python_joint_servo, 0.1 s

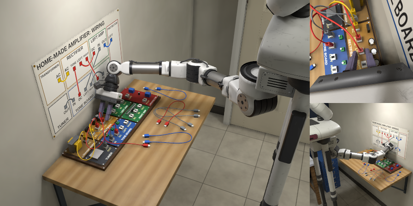R joints 43 77 -84 65 110 -77 -73, 869 15 49, 0 60 -80, 100 0 0, 25. Torso joints 678. Base. Camera 150 935 959, 36 -72 -59, -90 -43 -3
arm.servo_j([0.753, 1.338, -1.462, 1.133, 1.919, -1.352, -1.271])
arm.gripper.move(0.025)
torso.move(0.678)
base.move(0.000, 0.000, 0.000)

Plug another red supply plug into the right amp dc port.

arm.servo_j([0.763, 1.362, -1.452, 1.154, 1.914, -1.367, -1.239])
